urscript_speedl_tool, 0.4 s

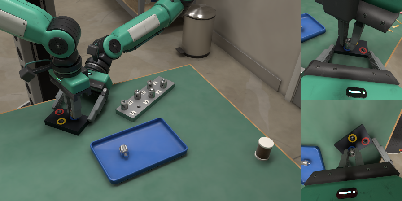R -182 558 652, 0 100 0, -67 0 74, 18. L -188 578 673, -36 43 -83, -92 0 40, 100. Camera 594, 2 62 78, 100 -2 0

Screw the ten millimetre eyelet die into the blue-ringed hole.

speedl(in_tool([-0.002, 0.000, 0.001, 0.00, 0.00, 1.08]), a=5) # right
rq_move(255) # right
speedl(in_tool([0.000, 0.000, 0.000, 0.00, 0.00, 0.00]), a=5) # left
rq_move(47) # left
